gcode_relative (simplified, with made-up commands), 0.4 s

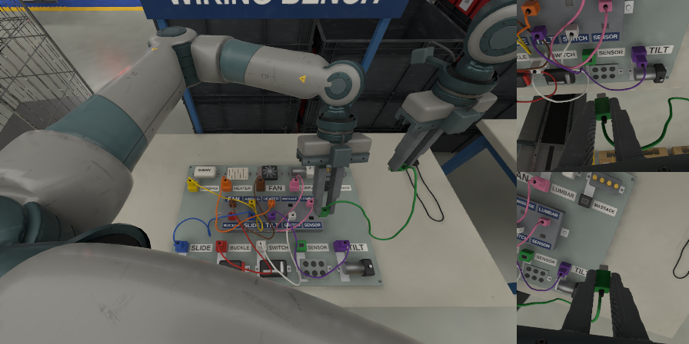R 477 -194 263, -9 -5 -99, 51 -86 0, 19. L 345 -60 203, -47 -18 -86, 41 -91 -3, 19. Base. Head 19 57. Camera 122 20 644, 51 17 -84, 32 -95 0

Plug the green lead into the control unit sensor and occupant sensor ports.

T1 G91 G1 X-39.5 Y70.3 Z-40.2 A-5.8 B9.8 C-4.9 S0.0
T2 G91 G1 X-39.0 Y46.2 Z1.1 A-1.4 B-0.9 C-3.1 S0.0
